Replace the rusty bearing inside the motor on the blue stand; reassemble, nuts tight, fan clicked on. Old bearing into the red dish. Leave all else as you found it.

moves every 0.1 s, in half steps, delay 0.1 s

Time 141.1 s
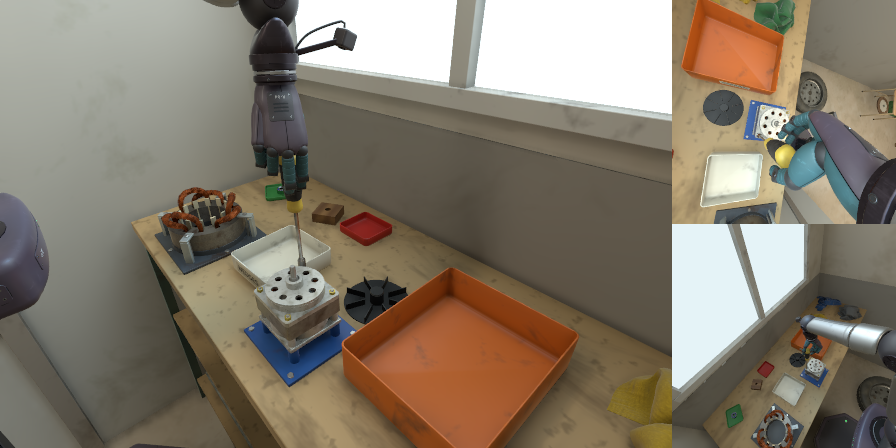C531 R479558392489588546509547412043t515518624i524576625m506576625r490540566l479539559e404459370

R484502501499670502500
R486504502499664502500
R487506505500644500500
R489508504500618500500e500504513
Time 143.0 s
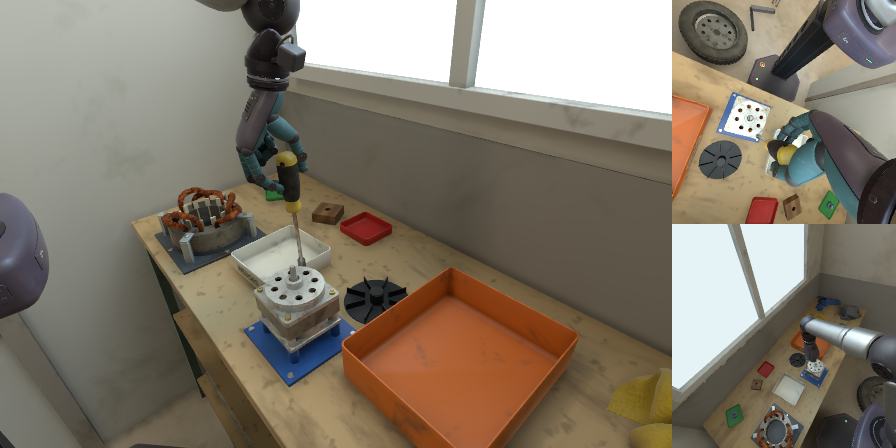C531 R478560392541588523417546468033t516525624i524572626m506573626r490540563l478540557e403460376

R502500496501470498500i498489498l501501498
R503500493501440498500r500500497l500500498
R507500490501400498500i498490498r500500497l500500498
R510500492501368498500
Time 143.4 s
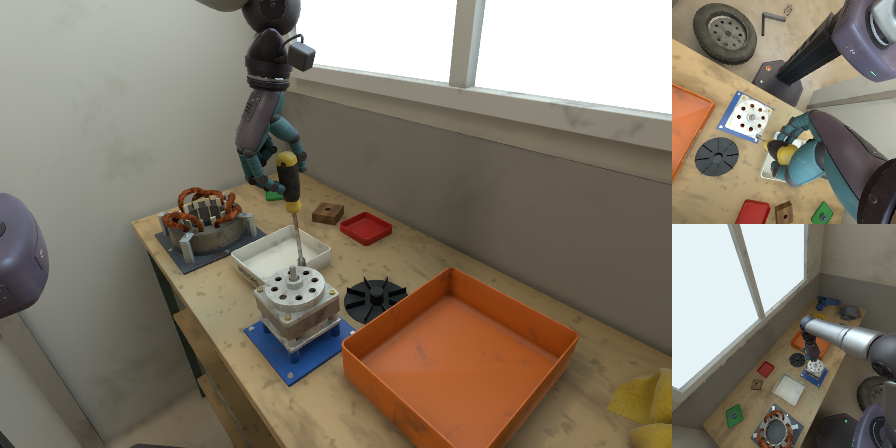C531 R478560392536589530423546455033t516525624i524572626m506573626r491540560l479540554e403460376

R512500492501346498500r500501498l500501498
R513500495501336498500
R514500498503332499500
R513500501503332499500t500514497i499490498r499501499l500501499
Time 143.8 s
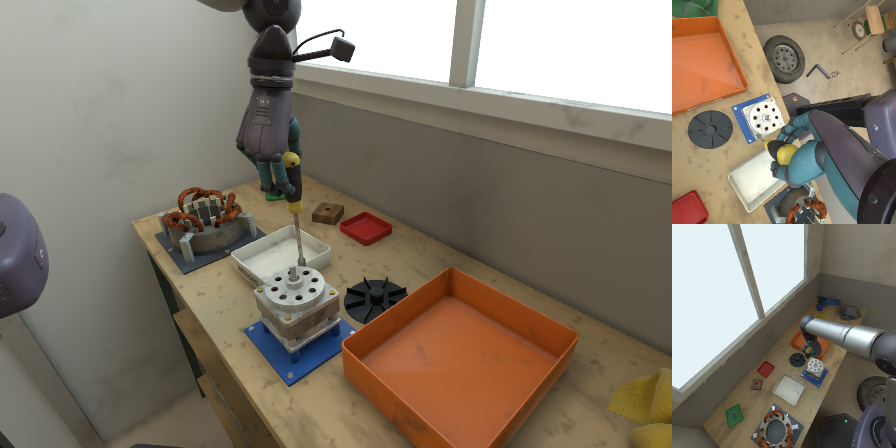C531 R479560391505589546476546414033t516525624i524571625m506573625r491541558l479541552e405460373

R511498505503330499500e507496466
R509500509503330499500e508496462
R506500511503330499500r500501499
R503500512502330501500
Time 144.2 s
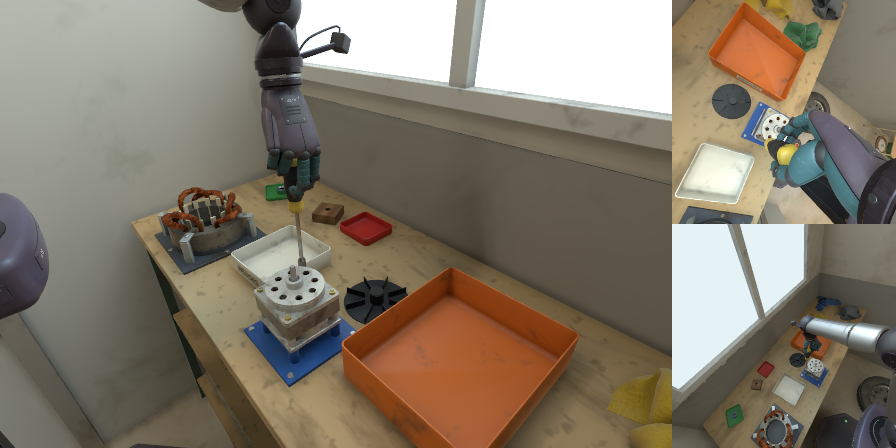C531 R480560391471588537542546422033t516524624i524571625m506573625r490541557l478542551e406460369

R500500513502332501500
R498500514502332501500
R493500515502332501500
R490500513502330501500
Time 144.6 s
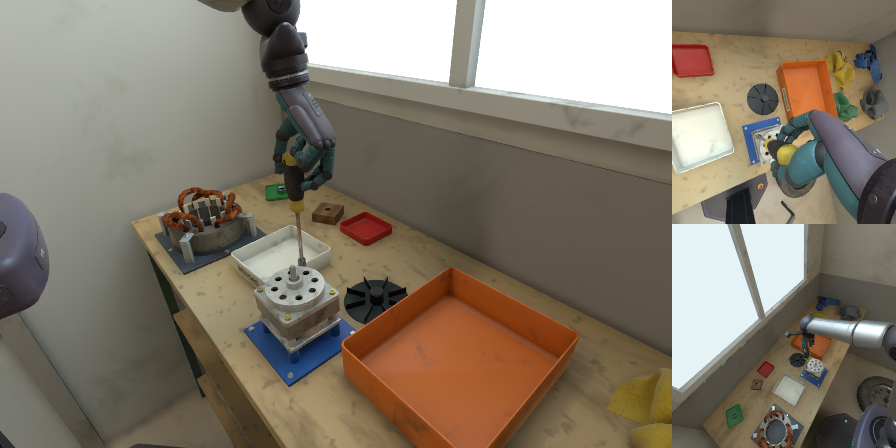C531 R480560392453588496588546492033t516525624i524571625m506573625r490542556l478542551e407460364

R487500509501330503500e522508446
R485500509501330503500e527512442
R484500506501330503500
R481500502501330503500
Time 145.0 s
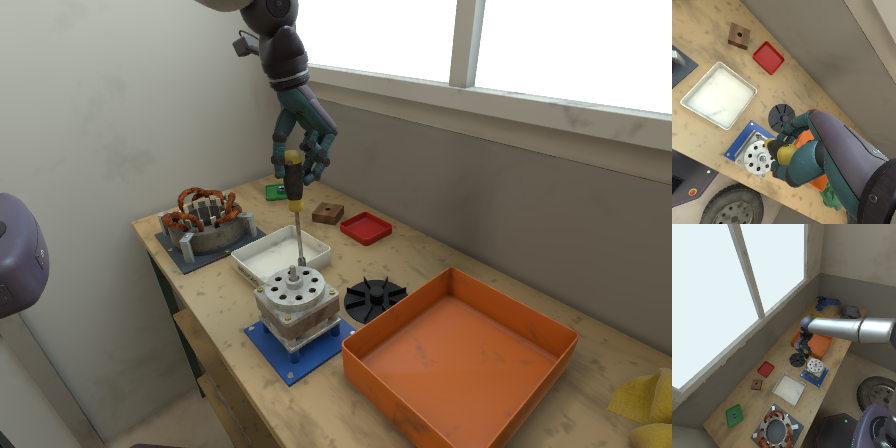C531 R480560393473588461562546563033t516525624i524571625m506573625r490542556l478542551e410460356

R481500498499330502500
R482500496499332502500
R484500493499332502500
R485500489497332503500t499513497r500501499
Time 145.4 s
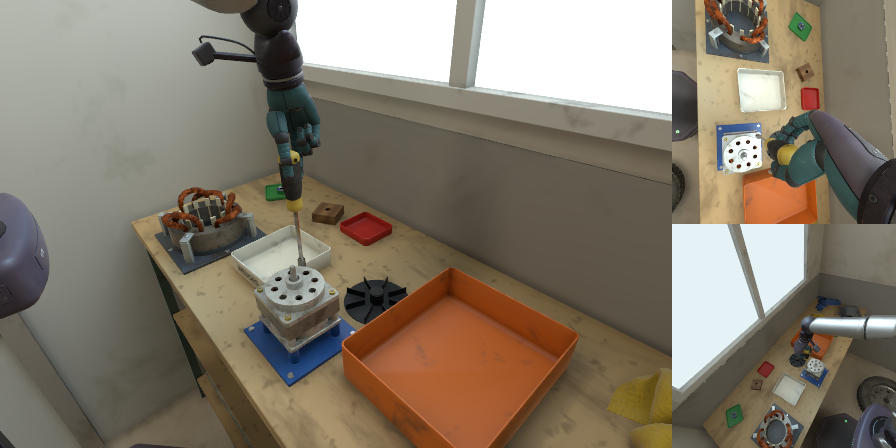C531 R479560393513588455492546588033t516525624i524571625m506573625r490542556l478542551e413462348

R487500485497330501500e532528449
R490500484497330501500e531530451
R492500483497330501500e530532452
R495500482497336501500
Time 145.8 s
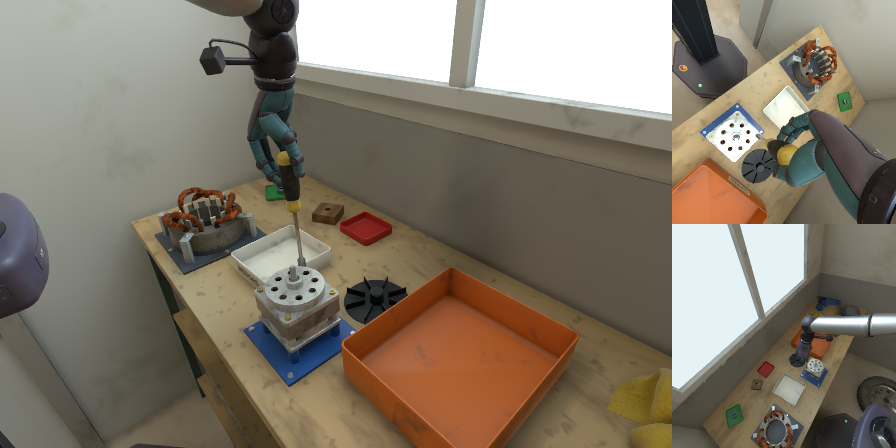C531 R479560393543588481427547550033t515524624i524571625m506573625r490543556l478542551e417466340

R499500484498354499500
R500500487498382499500
R500500491498424499500
R500500496499458497500
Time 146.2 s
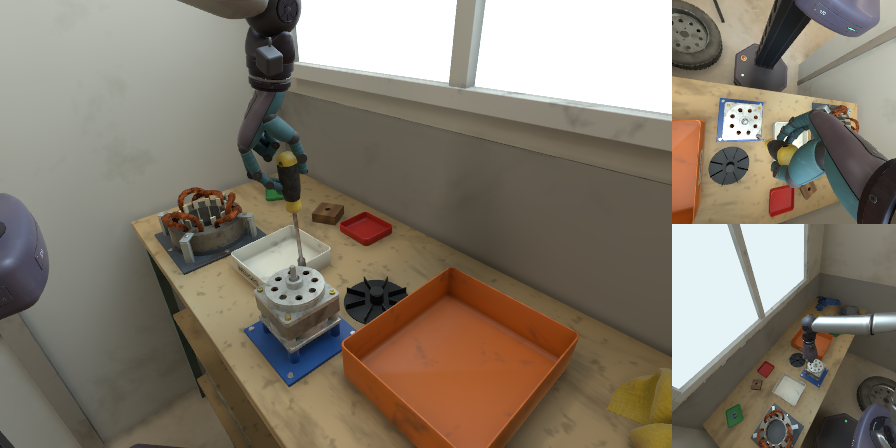C531 R479560392544588515412546487033t515524624i524571625m506573625r490543556l478542551e421470334

hold
R498500499499494497500
hold
hold
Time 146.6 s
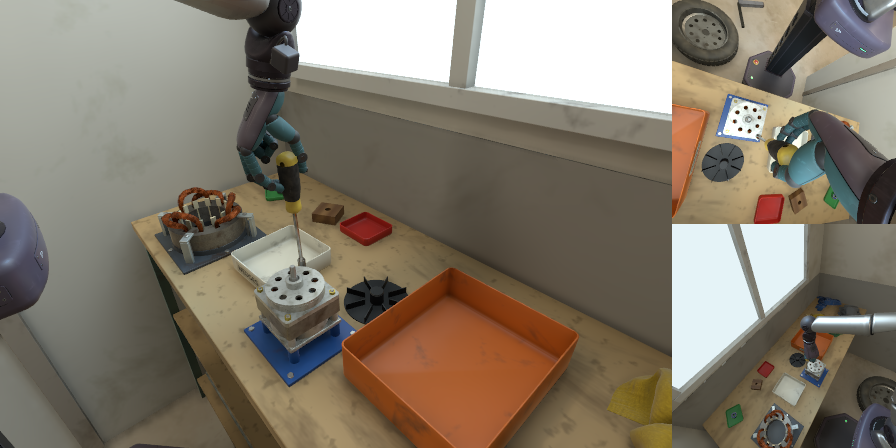C531 R479560392542589519414546476033t515524624i524571625m506573625r490543556l478542551e422471333

Rt500509499i499493499m500491498
Rt500503500i500498500m500498500
Rt500499500i500501500m500501500
Rt500497500i500504500m500504500
Rm500504500
hold
Ri500502500m500501500r500500501l500500501
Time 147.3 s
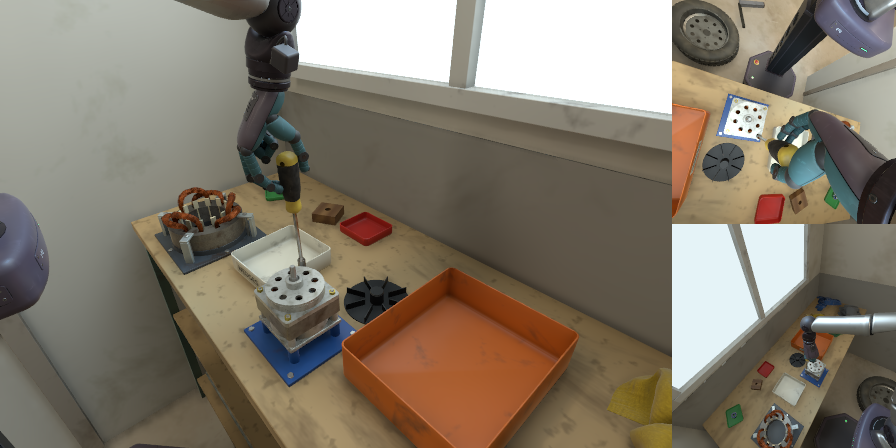C531 R479560392543588519415546476039t514521624i525575626m506576626r490543556l478542551e422471334

Rt500499500r500499504l500498502
R498498499t501498500i499501500l500499503
Rr500498507l501498505
R498498499500506500500t500498501r500499505l500500504
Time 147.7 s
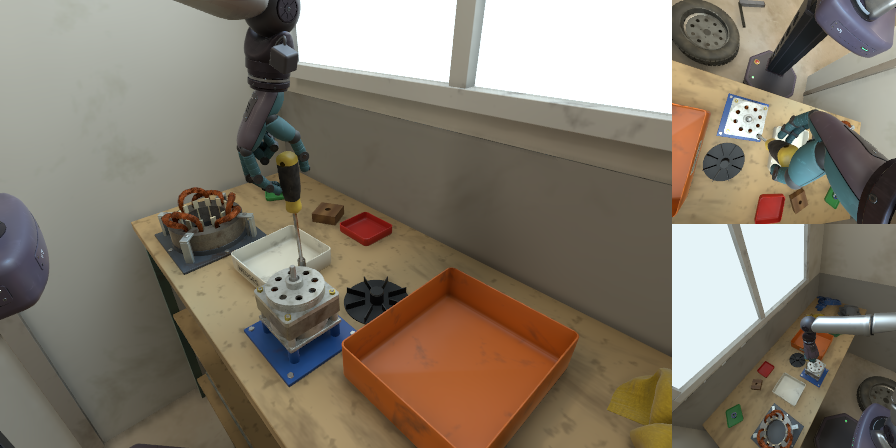C531 R479560392543588519415547476042t515520624i524576626m506577626r490542559l478541553e421471333

R497496501500528500500r500499505l500500503
R496492505500560500500t500499500l500500502
R496490509500600500500
R497490512500632500500r500500501
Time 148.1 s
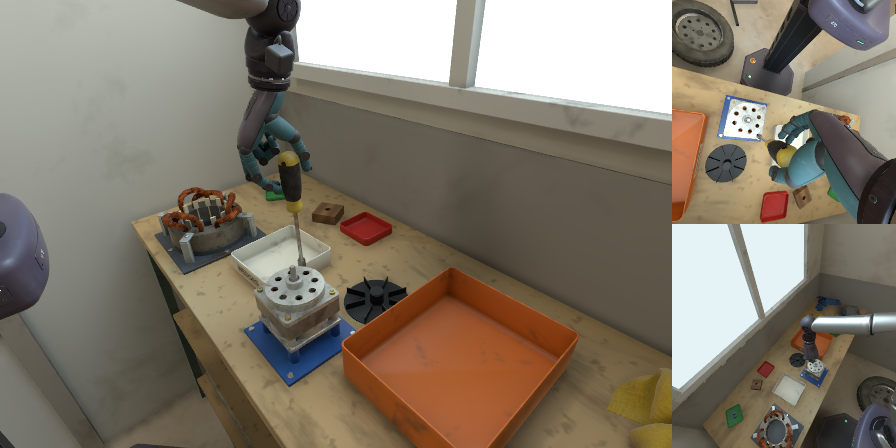C531 R479560392545588514413547486044t515518625i524576626m506577626r490540565l478540557e421470334

R500492513501654498500l500500501
R503494512501664498500
R506496511501668498500
R507496510500668500500l501499501
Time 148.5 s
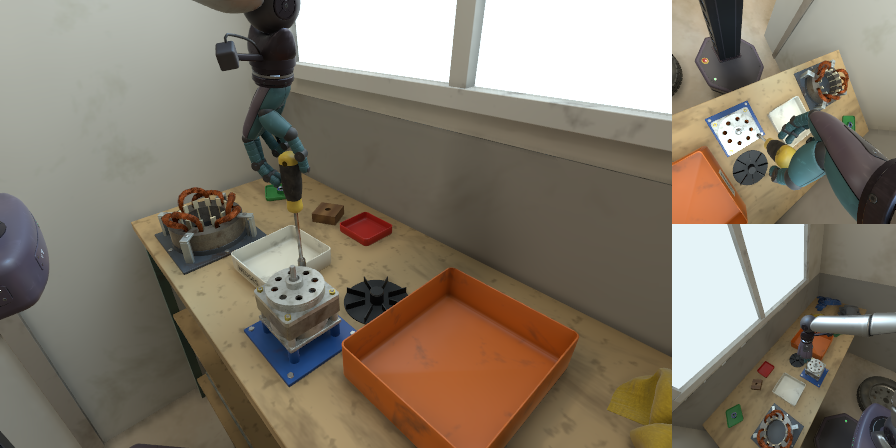C531 R479559392543588481425547547044t515518624i524576626m506577626r490540566l478540559e417466340

R510498507500668500500e477478545
R511498505501668498500e477480545
R513498501501670498500
R512498499501670498500
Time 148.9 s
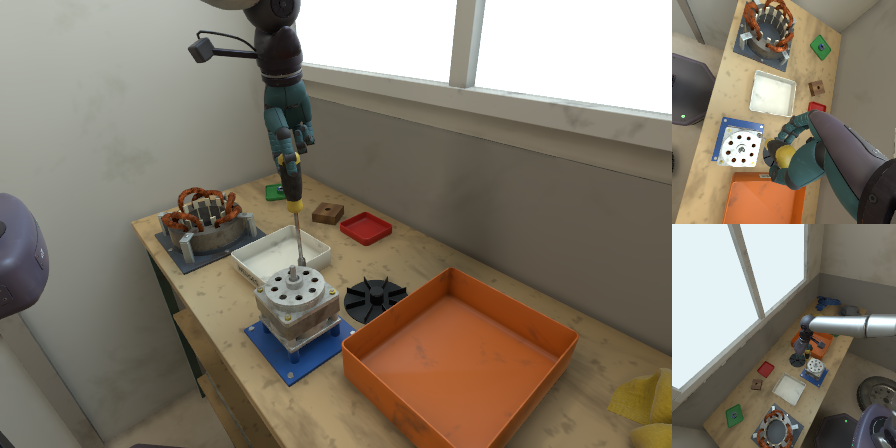C531 R479559393513588454487548587044t515518624i524576626m506577626r490540566l479539560e414463347

R511498496501670498500
R511498494501670498500
R509498491501670498500
R508498488501670498500
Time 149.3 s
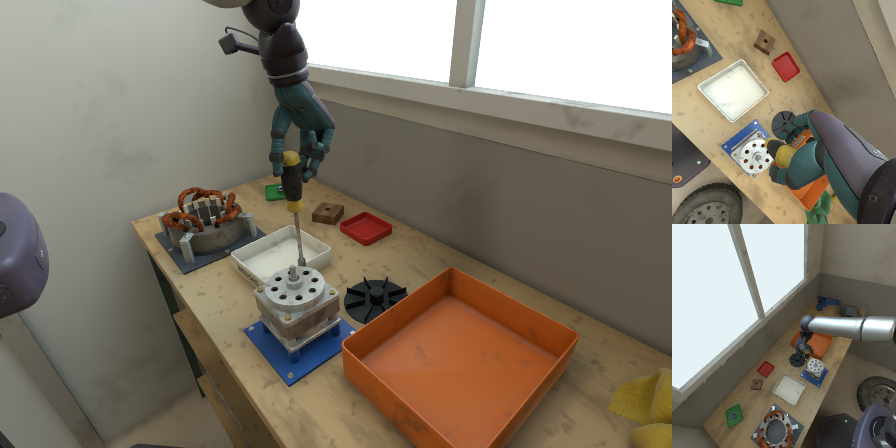C531 R479559393477588458552548571044t515518624i524576626m506577626r490540566l479539560e410460355

R505496485501668498500
R503498484499668497500
R499498484498668499500e487500538
R496498485498670499500e489500534
